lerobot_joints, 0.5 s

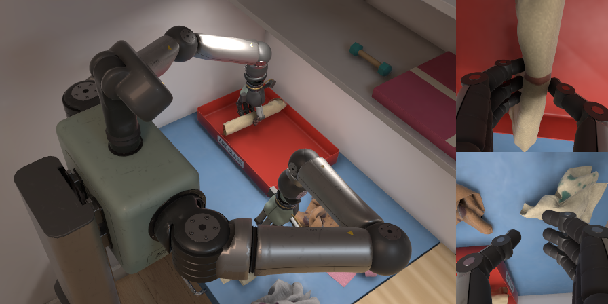R joints 87 40 -98 126 -71 -7 -4, 399 -98 152, -1 20 -98, -100 4 1, 26, tips 0 -23 145, 23 21 147, 0 21 146, -23 21 147. L joints 90 24 -128 48 -62 21 -153, 672 353 81, 0 6 -100, -3 -100 -6, 24, tips 0 26 145, 23 -14 147, 0 -15 147, -23 -18 147. Torso joints 801. Base. Camera -212 -704 1349, 41 55 -73, 81 -59 1
{"right_j1.pos": 87.0, "right_j2.pos": 40.1, "right_j3.pos": -98.4, "right_j4.pos": 125.6, "right_j5.pos": -71.4, "right_j6.pos": -6.6, "right_j7.pos": -4.0, "right_grip.pos": 20, "right_thumb_x.pos": 0.0, "right_thumb_y.pos": -22.7, "right_thumb_z.pos": 144.8, "right_index_x.pos": 23.0, "right_index_y.pos": 20.7, "right_index_z.pos": 146.6, "right_middle_x.pos": 0.0, "right_middle_y.pos": 20.8, "right_middle_z.pos": 146.3, "right_ring_x.pos": -23.0, "right_ring_y.pos": 20.5, "right_ring_z.pos": 146.6, "left_j1.pos": 90.4, "left_j2.pos": 24.3, "left_j3.pos": -127.8, "left_j4.pos": 47.6, "left_j5.pos": -62.0, "left_j6.pos": 21.3, "left_j7.pos": -152.7, "left_grip.pos": 19, "left_thumb_x.pos": 0.0, "left_thumb_y.pos": 26.4, "left_thumb_z.pos": 145.0, "left_index_x.pos": 23.0, "left_index_y.pos": -14.1, "left_index_z.pos": 147.1, "left_middle_x.pos": 0.0, "left_middle_y.pos": -15.4, "left_middle_z.pos": 147.1, "left_ring_x.pos": -23.0, "left_ring_y.pos": -17.6, "left_ring_z.pos": 146.6, "t1.pos": 801.0, "forward.pos": 0.0, "left.pos": 0.0, "turn_left.pos": 0.0}

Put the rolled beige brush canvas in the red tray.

{"right_j1.pos": 87.0, "right_j2.pos": 40.1, "right_j3.pos": -98.4, "right_j4.pos": 125.6, "right_j5.pos": -71.4, "right_j6.pos": -6.6, "right_j7.pos": -4.0, "right_grip.pos": 21, "right_thumb_x.pos": 0.0, "right_thumb_y.pos": -23.7, "right_thumb_z.pos": 144.8, "right_index_x.pos": 23.0, "right_index_y.pos": 20.8, "right_index_z.pos": 146.4, "right_middle_x.pos": 0.0, "right_middle_y.pos": 20.7, "right_middle_z.pos": 146.4, "right_ring_x.pos": -23.0, "right_ring_y.pos": 20.5, "right_ring_z.pos": 146.1, "left_j1.pos": 88.0, "left_j2.pos": 24.2, "left_j3.pos": -129.1, "left_j4.pos": 44.1, "left_j5.pos": -59.9, "left_j6.pos": 22.7, "left_j7.pos": -154.5, "left_grip.pos": 8, "left_thumb_x.pos": 0.0, "left_thumb_y.pos": 9.7, "left_thumb_z.pos": 140.1, "left_index_x.pos": 23.0, "left_index_y.pos": -5.8, "left_index_z.pos": 144.2, "left_middle_x.pos": 0.0, "left_middle_y.pos": -5.7, "left_middle_z.pos": 143.4, "left_ring_x.pos": -23.0, "left_ring_y.pos": -9.3, "left_ring_z.pos": 144.0, "t1.pos": 801.0, "forward.pos": -0.1, "left.pos": -0.1, "turn_left.pos": 0.0}
